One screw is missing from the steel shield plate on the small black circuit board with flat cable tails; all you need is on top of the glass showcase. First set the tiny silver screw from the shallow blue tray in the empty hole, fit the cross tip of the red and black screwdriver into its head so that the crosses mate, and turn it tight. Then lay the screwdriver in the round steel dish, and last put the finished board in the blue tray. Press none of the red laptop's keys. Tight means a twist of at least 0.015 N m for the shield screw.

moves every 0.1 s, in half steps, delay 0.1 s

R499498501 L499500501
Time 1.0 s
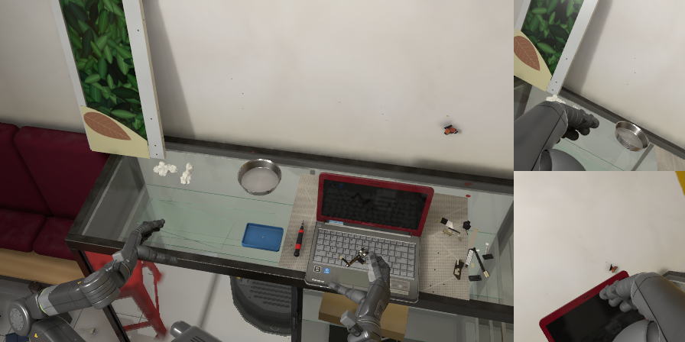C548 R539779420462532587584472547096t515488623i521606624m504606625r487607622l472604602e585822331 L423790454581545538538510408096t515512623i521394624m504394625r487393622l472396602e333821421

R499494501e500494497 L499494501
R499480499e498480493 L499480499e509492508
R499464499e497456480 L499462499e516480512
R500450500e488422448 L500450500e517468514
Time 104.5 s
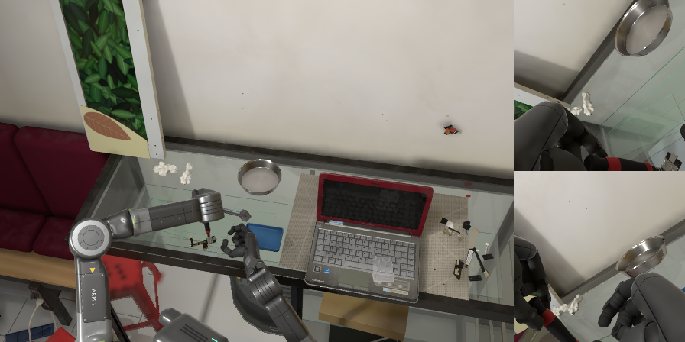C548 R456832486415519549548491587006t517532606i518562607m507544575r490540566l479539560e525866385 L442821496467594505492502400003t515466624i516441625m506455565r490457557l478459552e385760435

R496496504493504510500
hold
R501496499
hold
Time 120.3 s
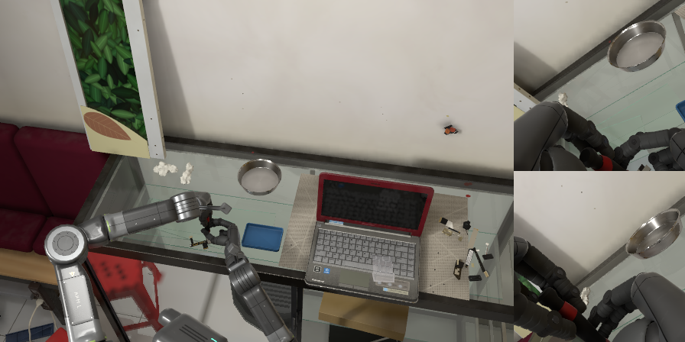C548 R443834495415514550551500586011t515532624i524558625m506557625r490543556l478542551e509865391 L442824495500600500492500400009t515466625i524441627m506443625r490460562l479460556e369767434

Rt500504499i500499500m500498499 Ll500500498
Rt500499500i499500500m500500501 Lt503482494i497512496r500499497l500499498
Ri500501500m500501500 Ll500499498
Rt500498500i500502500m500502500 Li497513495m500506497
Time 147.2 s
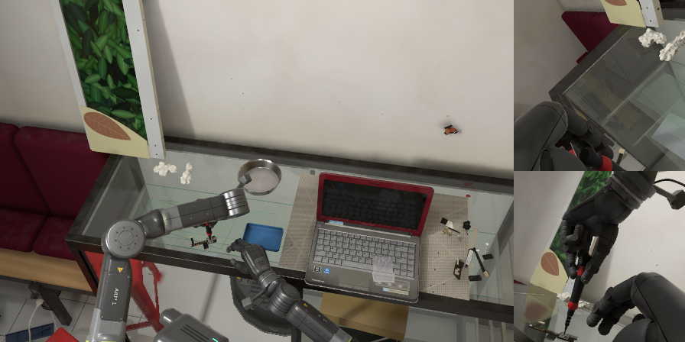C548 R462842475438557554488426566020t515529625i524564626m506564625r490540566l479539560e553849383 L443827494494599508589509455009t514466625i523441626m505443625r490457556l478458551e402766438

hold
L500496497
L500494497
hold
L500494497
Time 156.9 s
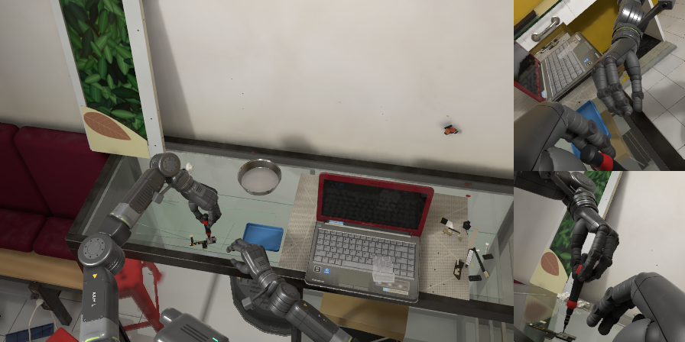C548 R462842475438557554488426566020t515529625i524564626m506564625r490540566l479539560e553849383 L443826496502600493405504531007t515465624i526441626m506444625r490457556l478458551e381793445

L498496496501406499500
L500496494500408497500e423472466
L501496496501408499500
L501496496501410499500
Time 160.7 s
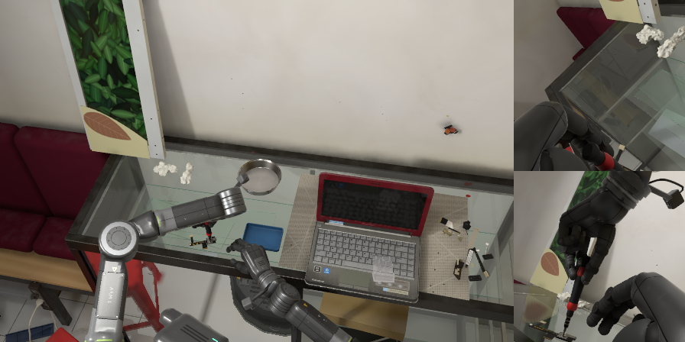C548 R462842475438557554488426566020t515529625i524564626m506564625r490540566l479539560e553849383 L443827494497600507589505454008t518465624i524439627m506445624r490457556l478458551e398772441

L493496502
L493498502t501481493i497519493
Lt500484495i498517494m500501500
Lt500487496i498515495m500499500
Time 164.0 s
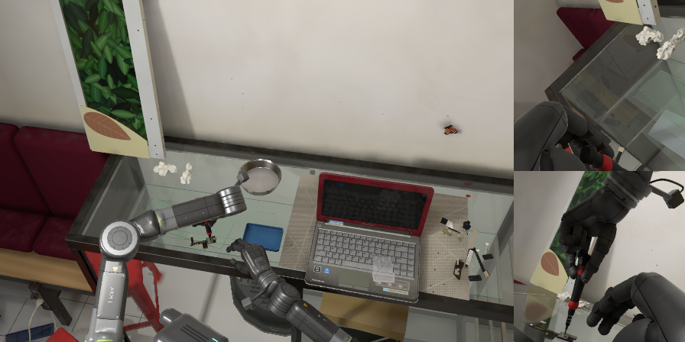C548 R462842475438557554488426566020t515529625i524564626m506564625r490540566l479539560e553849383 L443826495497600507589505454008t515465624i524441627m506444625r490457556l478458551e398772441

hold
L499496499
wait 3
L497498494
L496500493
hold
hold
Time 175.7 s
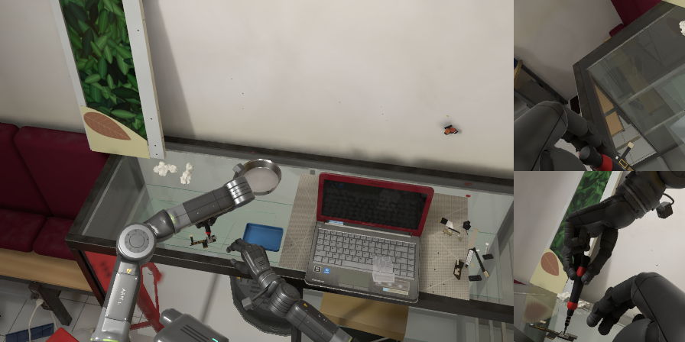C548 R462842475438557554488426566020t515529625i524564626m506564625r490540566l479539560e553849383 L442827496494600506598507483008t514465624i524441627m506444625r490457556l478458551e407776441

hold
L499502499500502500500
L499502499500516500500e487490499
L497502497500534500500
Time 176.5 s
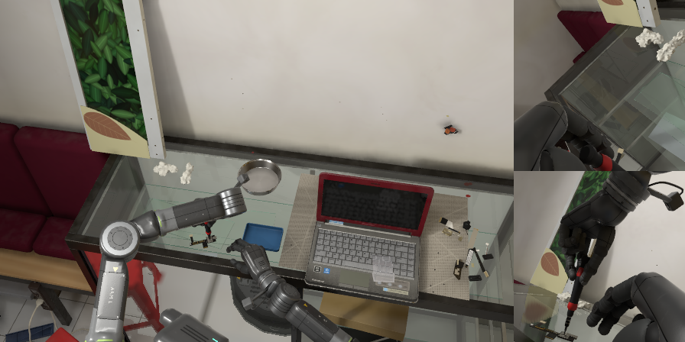C548 R462842474438557554488426566020t515529625i524564626m506564625r490540566l479539560e553849383 L442827496497600508585507448008t514465624i524441627m506444625r490457556l478458551e398772441

L497502497500570500500
L497502497500570500500
L496502499500570500500e426500488
L496502499500570500500
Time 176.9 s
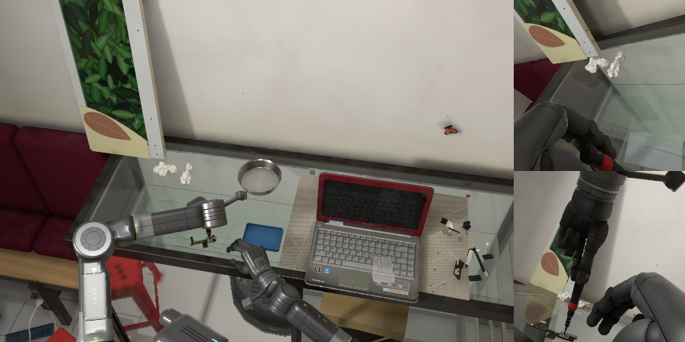C548 R462842474438557554488426566020t515529625i524564626m506564625r490540566l479539560e553849383 L442827495500600509556507418007t514465624i527442626m506444625r490457556l478458551e383770439

L496502499500570500500
L496502499500568500500
L496502499500556500500e444512486
L497502497500542500500
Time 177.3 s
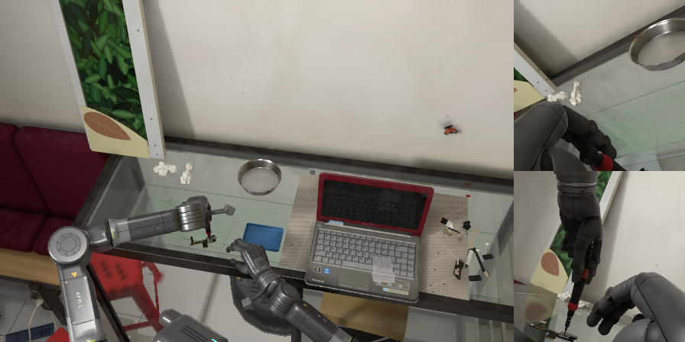C548 R462842475438557554488426566020t515529625i524564626m506564625r490540566l479539560e553849384 L442827496504600508512507401007t514465624i527443626m506444625r490457556l478458551e369772437

L499500499500524500500t507482493m500504498
hold
hold
hold
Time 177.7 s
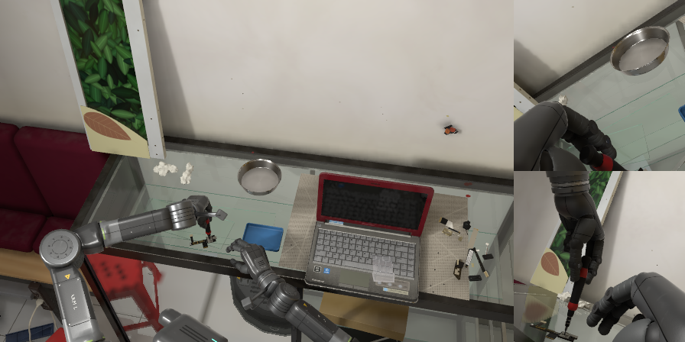C548 R462842475438557554488426566020t515529625i524564626m506564625r490540566l479539560e553849384 L441827496506600507492507401007t514465624i527443626m506444625r490457556l478458551e364773435

L500504497
L500506497
hold
L500506497500504500500
L499504499500518500500
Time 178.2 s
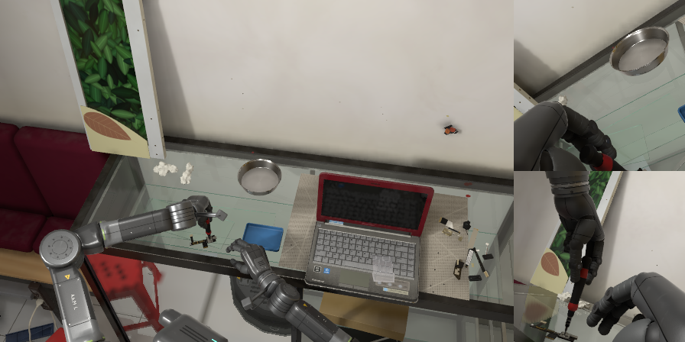C548 R462842474438557554488426566020t515529625i524564626m506564625r490540566l479539560e553849384 L442827496506600507492507401007t514465624i527443626m506445625r490457556l478458551e364773435

L499504499500534500500
L497504500500552500500
L497504500500566500500
L496506502500574500500
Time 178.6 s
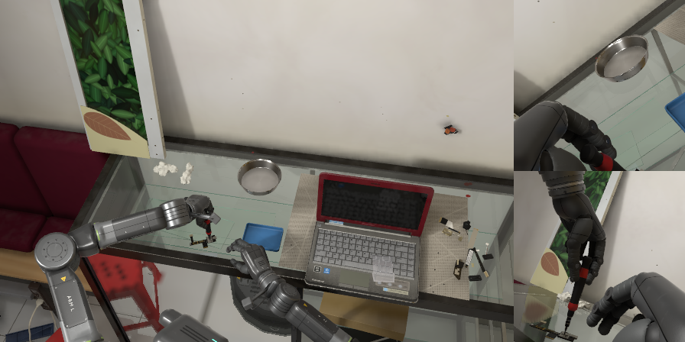C548 R462842475438557554488426566020t515529625i524564626m506564625r490540566l479539560e553849384 L442827496507600505471507405007t515465624i527442626m506445624r490457556l478458551e360776434

L499504501500574500500
L499504501500574500500e492538506
L501506501500574500500t507481494
R501498499 L501506501501574499500
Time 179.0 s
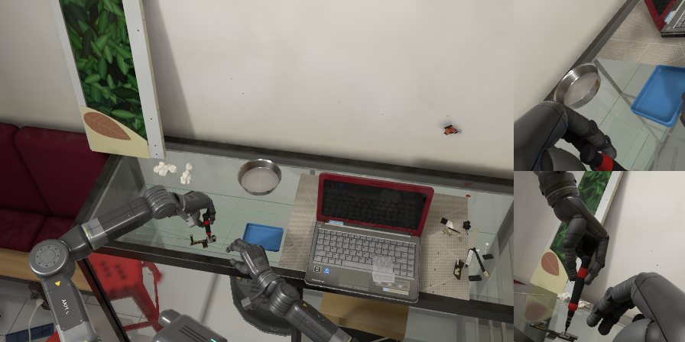C548 R461842475438557554488426566020t515529625i524564626m506564625r490540566l479539560e553849384 L442827496509600501428507431007t515465624i527442626m506445624r490457556l478458551e356783434

L503506500501574499500
L501506499500574500500
L503506500500574500500e562520528
L503506500500576500500
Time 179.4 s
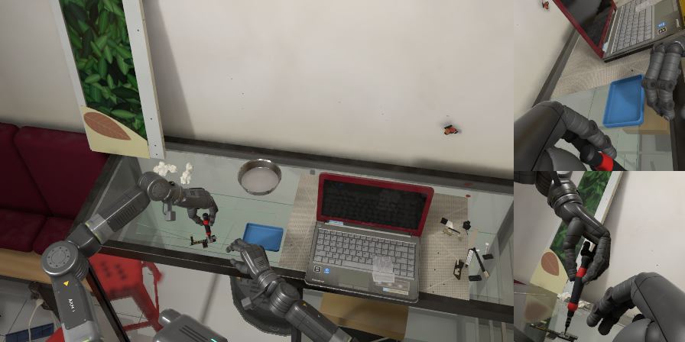C548 R462842475438557554488426566020t515529625i524564626m506564625r490540566l479539560e553849384 L442827496509600498405508469007t515465624i527442626m506445624r490457556l478458551e362791439

L504506498501572501500
L504506496500560500500
L503506497500544500500
L500506497500526500500
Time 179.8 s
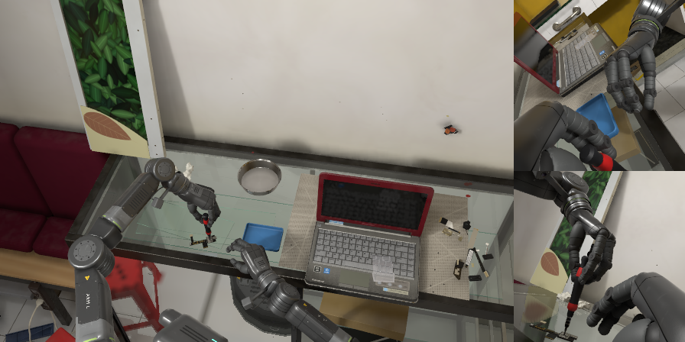C548 R462842475438557554488426566020t515529625i524564626m506564625r490540566l479539560e553849384 L442827497507600494403508523007t515465624i527442626m506445624r490457556l478458551e377793444

hold
hold
L499506499500500503500
hold
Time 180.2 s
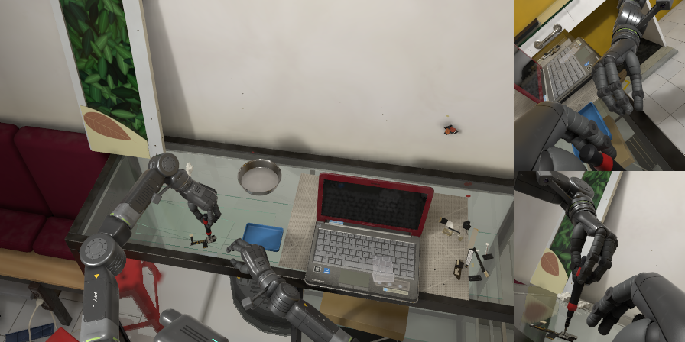C548 R462842475438557554488426566020t515529625i524564626m506564625r490540566l479539560e554849384 L443827496506600493406508533007t515465624i527442626m506445624r490457556l478458551e382793445

hold
L500496500
L500488500t508481493
L500488497
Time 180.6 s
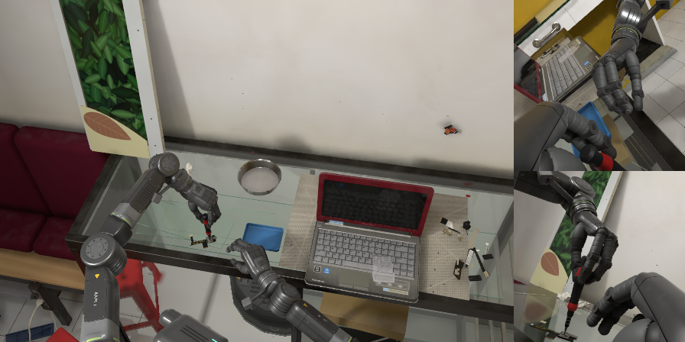C548 R462842475438557554488426566020t515529625i524564626m506564625r490540566l479539560e554849384 L443827497505600493406507533007t515465624i527442626m506445624r490457556l478458551e383793445

L500490497500496500500
L498494496500478500500
L498496496500456500500e432494485
L496498496500434500500
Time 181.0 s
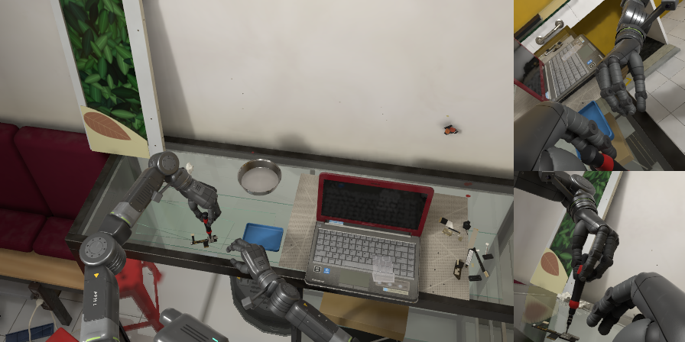C548 R462842475438557554488426566020t515529625i524564626m506564625r490540566l479539560e554849384 L443826497505600493405507531007t515466624i527442626m506445624r490457556l478458551e381792445

L494496495501418499500
L497496494501410499500
L498496493501408499500
L501496496501414499500e458444469
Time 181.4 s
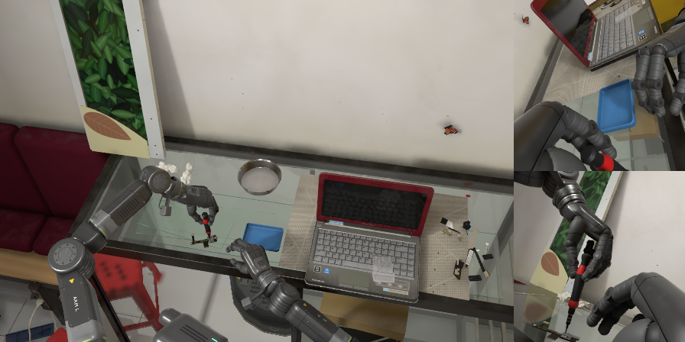C548 R462842475438557554488426566020t515529625i524564626m506564625r490540566l479539560e554849384 L442826497507600496402506483007t515466624i527442626m506445624r490457556l478458551e362790439

L501496496501418499500
L501496496501420499500
L501500493500420500500
L503498494500418500500e531446496
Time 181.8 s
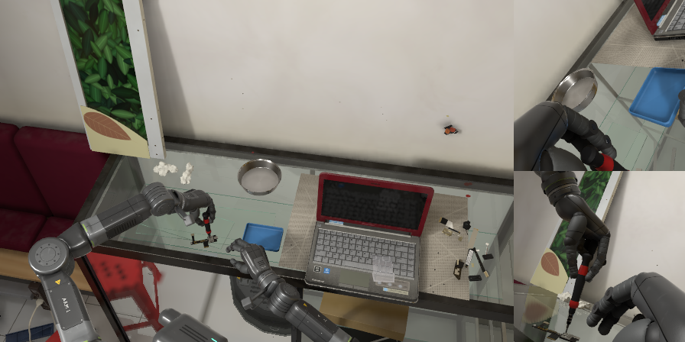C548 R462842475438557554488426566020t515529625i524564626m506564625r490540566l479539560e553849383 L442826496508600502428507431007t516466624i527442626m506445624r490457556l478458551e356778433

L501496496500412500500
L503496497501408499500
L504496496501408501500e580464515
L504498496501408501500
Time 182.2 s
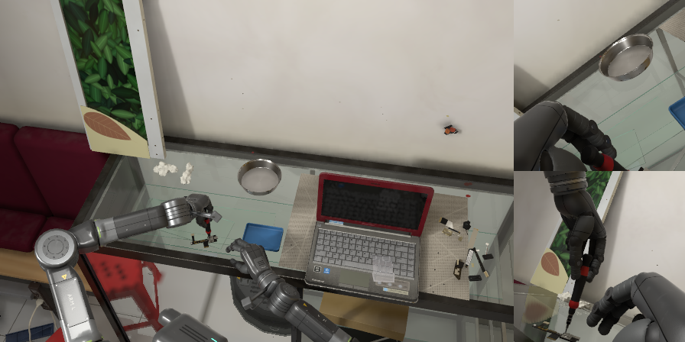C548 R461842475438557554488426566020t515529625i524564626m506564625r490540566l479539560e553849383 L442826496506600506479507402007t516466624i527442626m506445624r490457556l478458551e364769434

L503498497500406500500e601478515
L503500497500406500500
L503498497499408501500
L504498496499408501500e606512512
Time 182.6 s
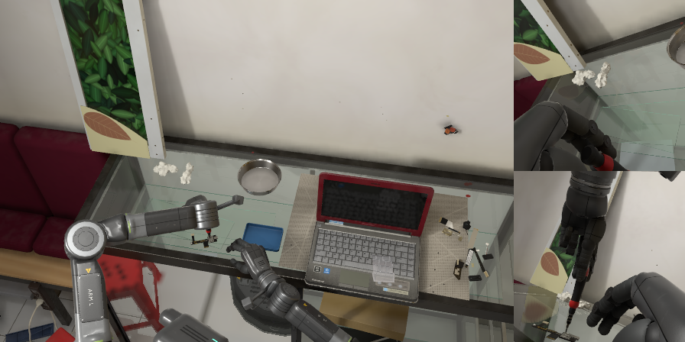C548 R462842475438557554488426566020t515529625i524564626m506564625r490540566l479539560e553849384 L442826496502600510542508410007t516466624i527442626m506445624r490457556l478458551e383764437

L504498496499406501500
L503500497499414501500e595526504
L501500496499432499500
L500498497500458500500
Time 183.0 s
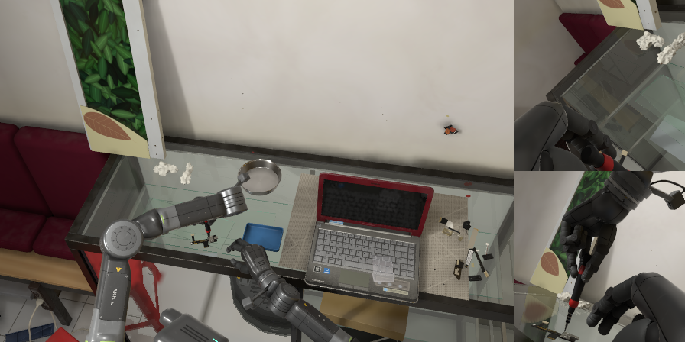C548 R462842475438557554488426566020t515529625i524564626m506564625r490540566l479539560e553849384 L442826496494600508591508460007t516466624i527442626m506445624r490457556l478458551e403768439

L498500496500480500500
L497500497
hold
hold
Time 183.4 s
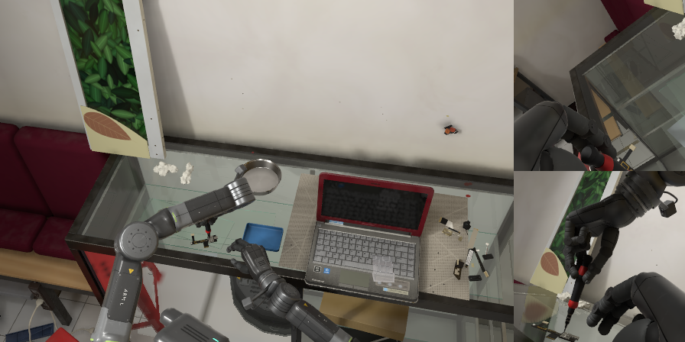C548 R462842475438557554488426566020t515529625i524564626m506564625r490540566l479539560e553849383 L443826496493600507597508479007t516466624i527442626m506445624r490457556l478458551e409771439

hold
L503500497
L507500496
hold
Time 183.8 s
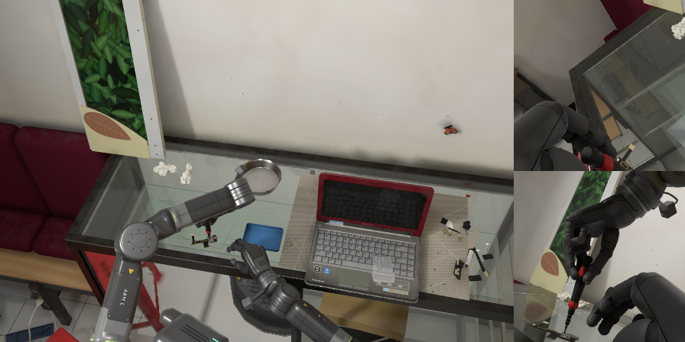C548 R462842475438557554488426566020t515529625i524564626m506564625r490540566l479539560e553849383 L443827496493600507597508478007t516466624i527442626m506445624r490457556l478458551e409771439

L501498496
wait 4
L499500499
hold
hold
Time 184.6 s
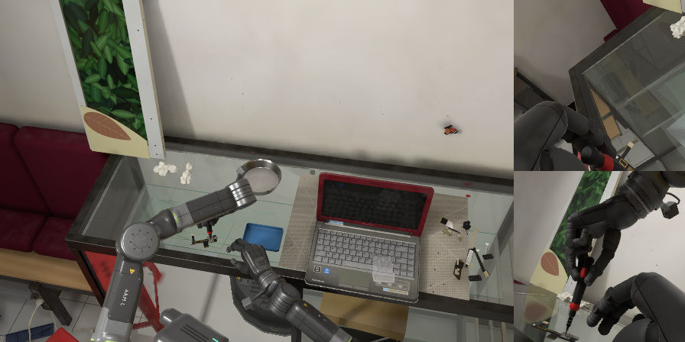C548 R462842475438557554488426566020t515529625i524564626m506564625r490540566l479539560e553849383 L444827495493600507597508478007t516466624i527442626m506445624r490457556l478458551e410771439

hold
hold
hold
L497500497t508480493
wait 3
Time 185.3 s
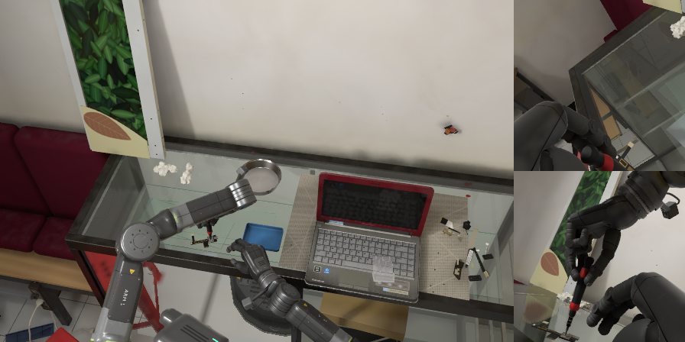C548 R462842475438557554488426566020t515529625i524564626m506564625r490540566l479539560e553849383 L444827495493600507597508478007t516466624i527442626m506446624r490457556l478458551e410771439

L499498499
L499496499
L498496496
L500496494
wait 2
